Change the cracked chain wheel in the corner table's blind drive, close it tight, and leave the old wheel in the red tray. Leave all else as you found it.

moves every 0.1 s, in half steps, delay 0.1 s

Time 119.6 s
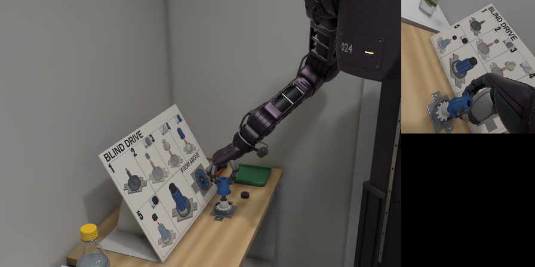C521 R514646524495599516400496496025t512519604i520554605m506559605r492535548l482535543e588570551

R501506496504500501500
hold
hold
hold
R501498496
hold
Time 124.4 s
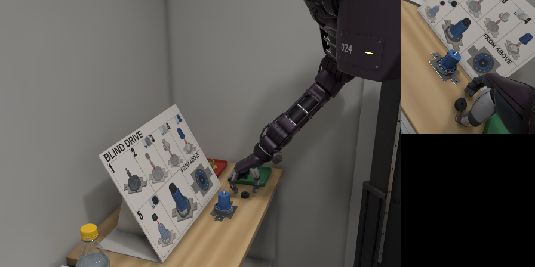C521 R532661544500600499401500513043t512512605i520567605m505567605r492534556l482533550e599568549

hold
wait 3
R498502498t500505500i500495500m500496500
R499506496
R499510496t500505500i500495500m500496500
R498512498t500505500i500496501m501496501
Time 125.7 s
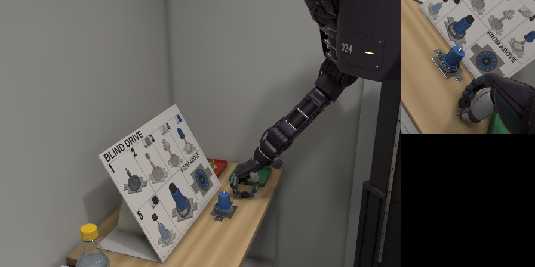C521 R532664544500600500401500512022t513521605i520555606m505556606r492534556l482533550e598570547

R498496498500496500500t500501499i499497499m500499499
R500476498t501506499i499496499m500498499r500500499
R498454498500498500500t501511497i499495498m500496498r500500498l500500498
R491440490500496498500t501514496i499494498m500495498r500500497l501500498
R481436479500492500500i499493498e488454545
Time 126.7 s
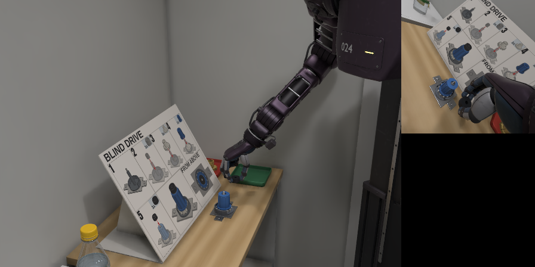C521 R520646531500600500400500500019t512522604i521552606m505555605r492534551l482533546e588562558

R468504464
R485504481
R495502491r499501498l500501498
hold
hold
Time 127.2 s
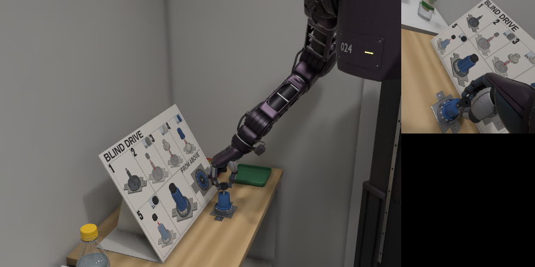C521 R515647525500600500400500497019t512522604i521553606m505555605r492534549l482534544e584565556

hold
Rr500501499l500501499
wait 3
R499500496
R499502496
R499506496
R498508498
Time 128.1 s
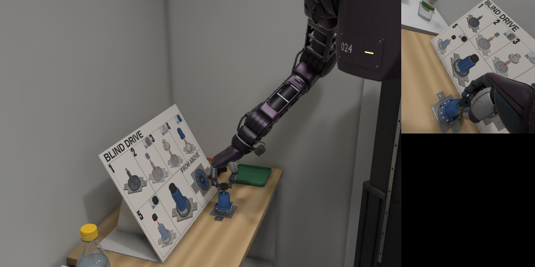C521 R515647525500600500400500497019t512522604i521553606m505555605r491535547l482535542e584565556

R498508498
R498506498
R500508498
R500506498
hold
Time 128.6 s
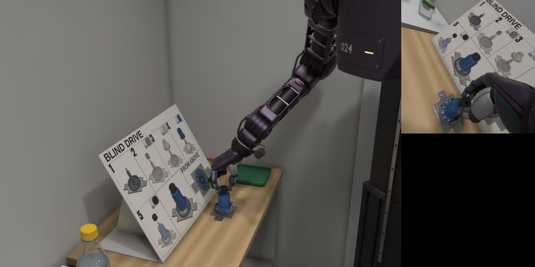C521 R514649525500600500400500497019t512522604i521552606m505555605r491535547l482535542e584567555

R500500498500500498500
hold
hold
hold
R500500498500512500500t502517495i497490496m500492497r500501500
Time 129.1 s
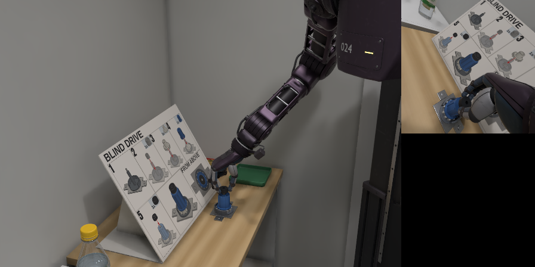C521 R515649525501600500400501497019t512522604i521553606m505555605r491535547l482535542e584567555

R500502498500526500500t502518494i497489496
R500502498502542500500m500491497
R500500498502558500500e535548435
R500500498500578500500
R500502498500588500500
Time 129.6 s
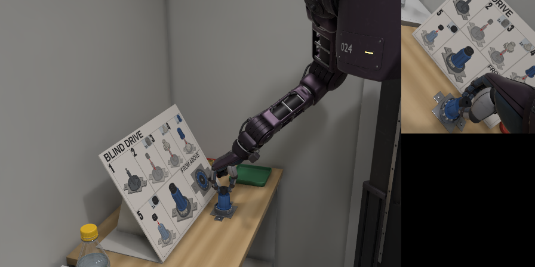C521 R514649525500600500409500541018t512523604i520553606m505555605r492536547l482535542e592577540

R500502498502594500500e504562381
R501502496502594500500
R503502496500584498500
R503500496500568498500
R503500494500540498500
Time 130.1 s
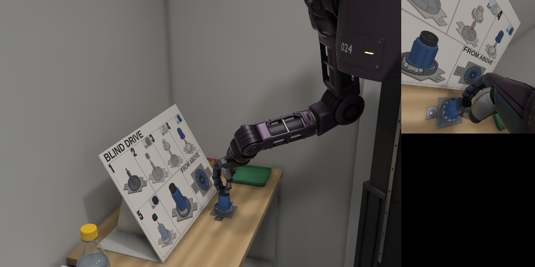C521 R514649525500600500459500591018t512523604i520553606m505555605r492536547l482535542e589590513

hold
hold
R502498498
R500498498500500500500
hold
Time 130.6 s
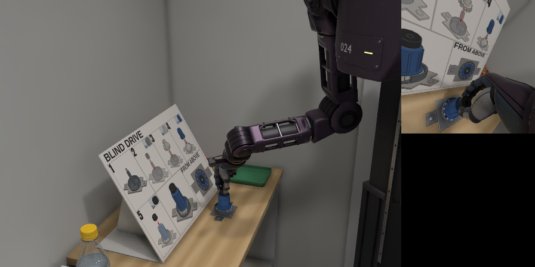C521 R514649525500600500470500595018t512523604i520553606m505555605r492536547l482535542e588590511

hold
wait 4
Rt503516495
R503500496t501508498i499495498m500495498
R503502494500498500500t500499500i500501500m500501500
R503502494500496500500t500498500i500502500m500502500
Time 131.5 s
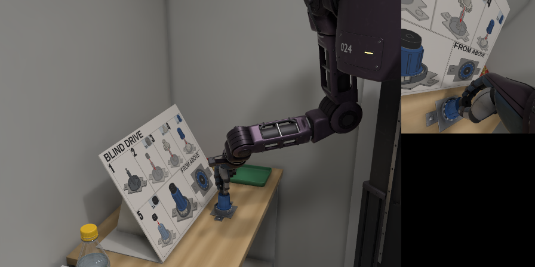C521 R514649525500600500470500595019t512523604i520554606m505556606r492536547l482535542e588590511

R501500494500492500500t500495500i500504500m500504500
R501500496500470500500t500493500i499508499m500506499r500499502l500499502
R500500498502444500500t500495500i499507499r500498503
R500500500502420500500r500498505l501498505e524460608
R498500500500402500500i500501500m500500501r500500504l500499503
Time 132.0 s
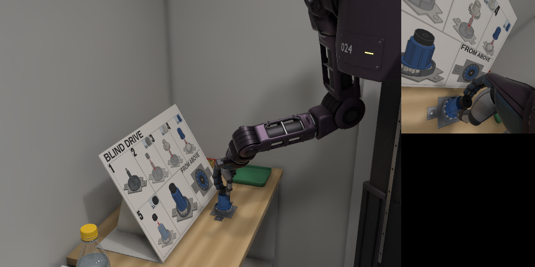C521 R514649524500600501443499582034t512517604i519563605m505563605r492535549l482534544e592586524

R500500500498392500500i501499500m500499500r500500503
R500498498498390500500m500499500l500500501e470416641
R499498496498390500500r500500502l500500501
R499498496498390500500
R499498496498392500500r500500502l500500501
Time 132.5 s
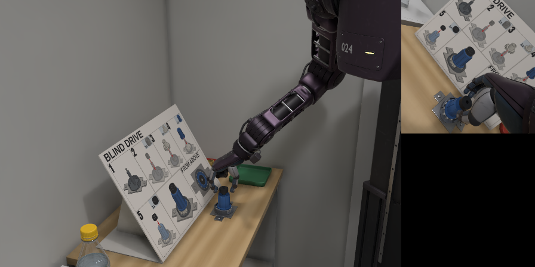C521 R514650524499600501401500488034t512516604i520563605m505562605r492534554l482533548e582565557

R499498496498390500500l500500501
R498498498498392500500l500500501
R498498500500394500500r500499501l501500501
R498496502500396500500l501499502e380458490
R497494506500394500500l501500501
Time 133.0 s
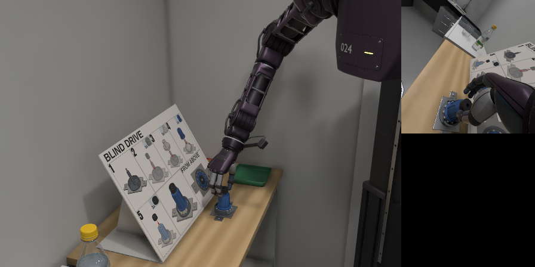C521 R515650523498600500447499415034t513515604i520563605m505562605r492534555l482533549e549548564

R499496506500392498500t499502500l500500501
R499498504502390498500
R500498500502390498500
R498498500502392498500
R498500500502390498500
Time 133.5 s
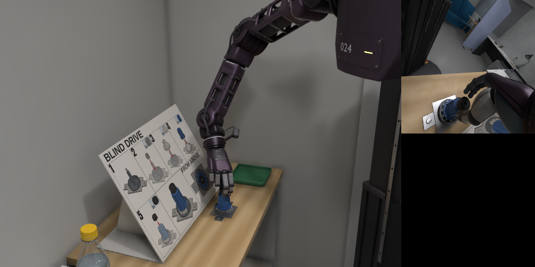C521 R515650524499600498551499414033t513517604i520563605m505562605r492533556l482533550e533550556

R498500500502390500500
R498498498502392500500
R498498498502390500500
R498498498502390500500
R496498497502390500500e462498463
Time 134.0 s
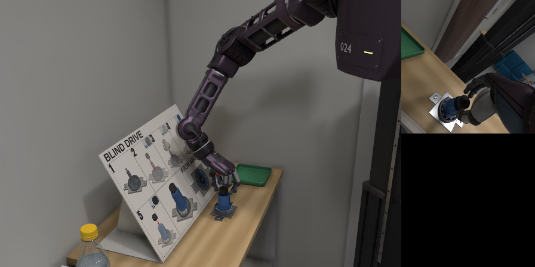C521 R515650524500600499599499487033t513517604i520563605m505562605r492533556l482533550e524554545

R498498498504390501500e454486462
R498498498502390500500e456482462
R498498498502390500500e461480465
R498498498502392502500
R498498498500392502500e483494481
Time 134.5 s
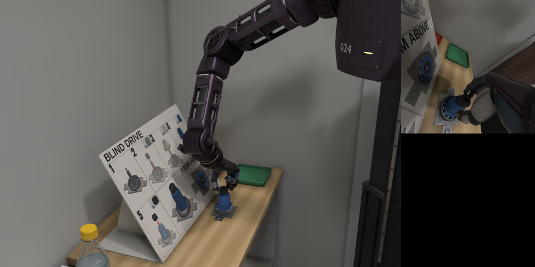C521 R514650524501600500563500577033t513517604i520563605m505562605r492533556l482533550e514551537

R500498500500392500500
R500498498502392500500
R502500498502394500500
R503500496500408502500
R501500496500428502500
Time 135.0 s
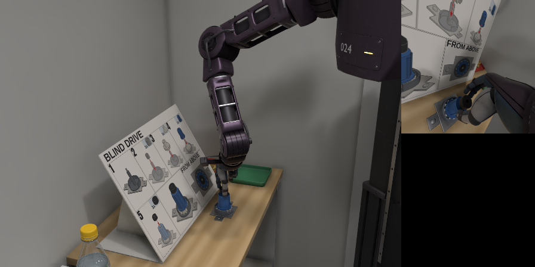C521 R514650524500600500463500593033t513517604i520563605m505562605r492533556l482533550e513550535

R500498498500458500500
R500498498500484500500
hold
hold
hold
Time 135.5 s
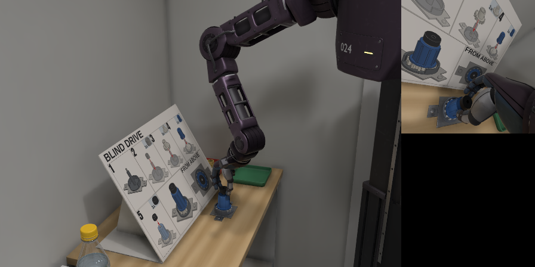C521 R514649524500600500446500584033t513517604i520563605m505562605r492533556l482533550e514550536

hold
R502500500
hold
R502498500
hold
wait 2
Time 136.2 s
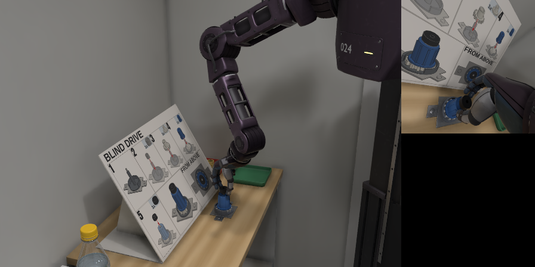C521 R515649525500600500446500584033t513517604i520563605m505562605r492533556l482533550e514550536

R500500500500502500500t500504500i500496500m500495500
R502500500
R502498500500502500500i500496500
R502498498500502500500t500503500i500496500m500495500
R500498498500504500500t500503500i500496500m500495500
R500500498500508500500t500503500i500496500m500498500
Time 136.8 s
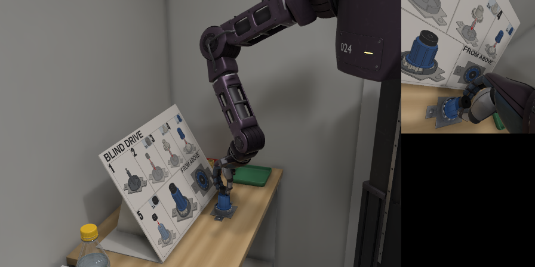C521 R515649525500600500448500586023t513521604i520557605m505556606r492533556l482533550e514550537

R500500498500528500500t500501500i500496500m500501499
R502500498500554500500t500499500i500498500
R502500498500580500500t501506499m500495499r500500499l500500499
R502500498500598500500t501512497i499495498m500492498r500500497l500500498
R500498498500608500500t502518495i498492497m500489497l501500498
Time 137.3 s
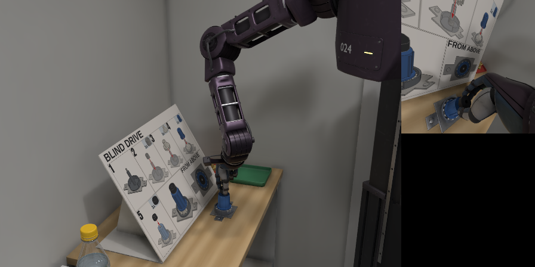C521 R515649525500600500513500599019t512523604i521555605m505555605r492533554l482533549e514551536

R502498498500608500500l501500498
R502498498500608498500i498492498r500500498l501500498
R502498498500606498500r500500498
R503498496500606500500r500500498l500500498
R503500496500606500500r500500498l500500498e515494521
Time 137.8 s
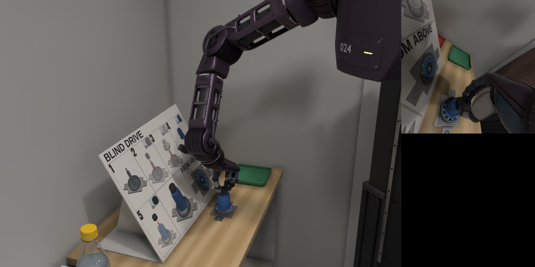C521 R515649525500600501586499551019t513523604i520554605m506555605r492533551l483533546e517551539

R503500496498606500500
R503498496498606500500t501517495r500500498l500500498
R503498496500606500500
R503500496500608500500
R503500496498608500500t500517495r500501499l500501499
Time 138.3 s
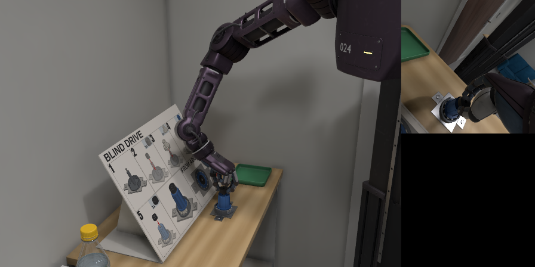C521 R515650525501600501589500455018t514523604i520554605m506554605r492533549l482533544e523550548

R503498496498608502500
R501498496500606502500
R501500496500606500500
R501500496498608500500i499493498m499492497r499501499l500501499
R499498496498604502500
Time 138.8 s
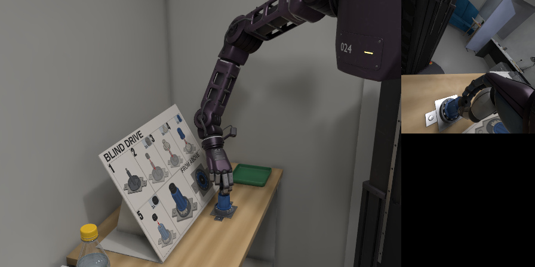C521 R515650525500600500499500400018t512523604i520554605m505554605r492535548l482535543e535546559

R499498496498588502500
R499500496500572500500
R499500494500566500500t501518494i499494498r500501499
R499500494500564500500
R499500494498562502500
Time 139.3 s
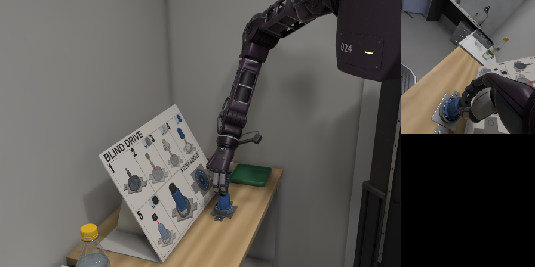C521 R515650525501600500442500419018t511522604i520553605m505554605r491535547l482535542e550548565

R499500496498564502500
R499500496500570502500
R497500495502586502500
R496498497502602502500
R498498500500608502500
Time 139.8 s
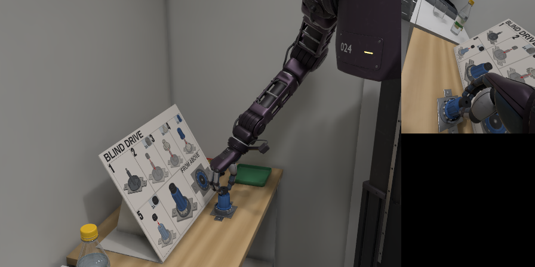C521 R515649525500600499402500479018t511523604i520554605m505554605r491536547l482535542e587568553

R498500498502610500500t504517495m500491496e592602319
R501502496502610500500e540578338
R499502496502610500500e499554378
R499502496502608500500t500515495i498491497m500489495e467540419
R499500496502602500500e453536429
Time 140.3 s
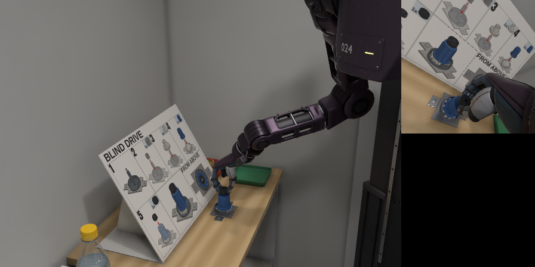C521 R515650525500600499437501578018t515524604i521555605m505554605r491536547l482535542e596586518

R498500498502586500500
R499500496502562500500t498516495i498492498m499491497
R501498496502530500500
hold
R500500498
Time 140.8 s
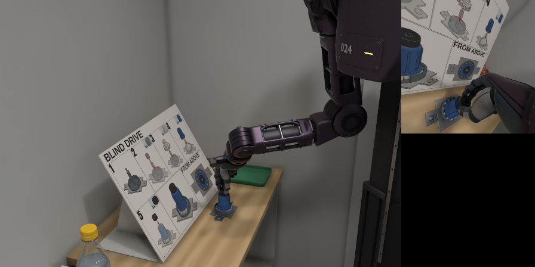C521 R515650525499600500470500596018t513523604i520554605m505554605r491536547l482535542e589591506

hold
R502498498500500500500
hold
hold
hold
R500500498500496500500t500512497i499495499m500493498
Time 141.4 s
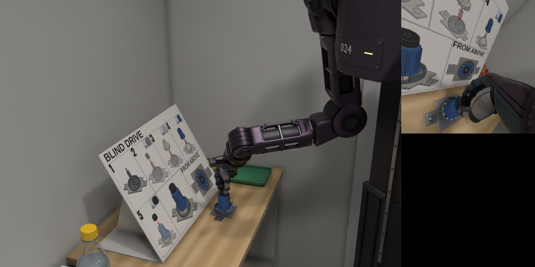C521 R515650525499600500471500596018t513523604i520555605m505554605r491536547l482535542e589591505

Rt500503499i500498499m500498499
R500500498500494498500t500499500i500501500m500501500
R500500498500490498500t500497500i500504500m500504500
R501500496500470500500t499495500i500506500m500506500
R498498498500444500500t499494500i499507500m500507500r500498502l500499501e531480570
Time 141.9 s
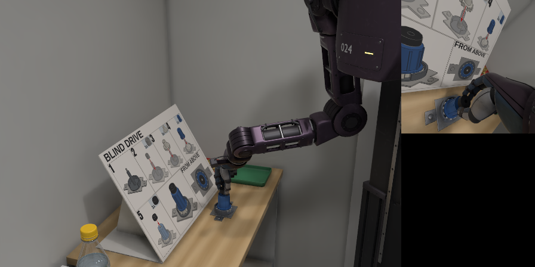C521 R515650525500600501461500592025t513520604i520558605m505558605r491536547l482535542e591590508

R496496497500416500500t500496500i500504500m500504500r500499505l500498504e526458634
R498498498500400500500r500499504l501497504e513438662
R500502498498390500500r500500503l501499505
R501500496498390500500r500501503
R501498494498390500500r500500503
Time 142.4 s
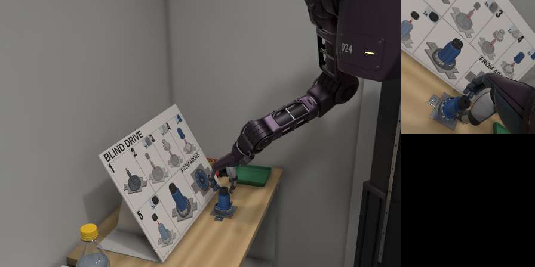C521 R515650526500600502404500528033t513516604i520562605m505562605r492534552l482533548e591575544

R499498492498390500500l500500502
R499500494498390500500r500500502
R499500496498390500500r500500501
R499498496498392500500r500500501
R498496498498394498500r500499501
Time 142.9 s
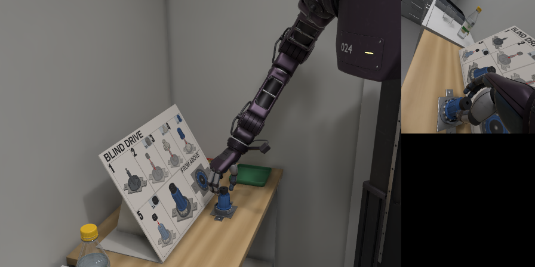C521 R515650524499600500431499427033t513516604i520562605m505562605r492534555l482533550e562553565

R500496502500394498500e375454493
R499494506500396500500
R504498503500394498500t499501500
R504498503502392498500
R502498502502390498500
